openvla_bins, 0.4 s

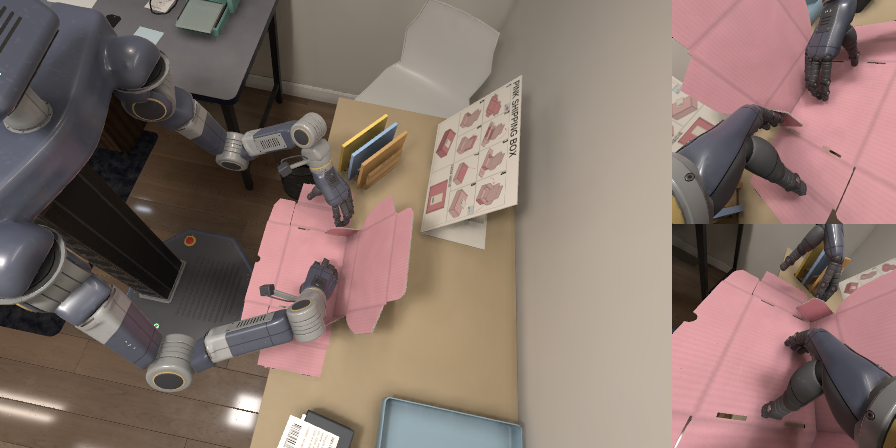R -67 162 977, -18 34 92, 38 -84 38, 96, tips 16 -11 122, 21 106 124, 4 108 125, -13 107 122, -28 104 102. L -30 -37 1012, -18 49 86, -72 -66 22, 96, tips 15 12 123, 20 -104 125, 4 -106 125, -13 -107 122, -28 -104 102. Base. Camera 1753, 7 -42 -91

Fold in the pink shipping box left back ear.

128 128 128 128 128 128 233 128 129 128 128 128 128 128 128 128 128 128 128 128 128 128 125 173 122 143 129 84 255 128 128 128 128 127 127 128 128 128 128 128 128 128 128 128 128 128 128
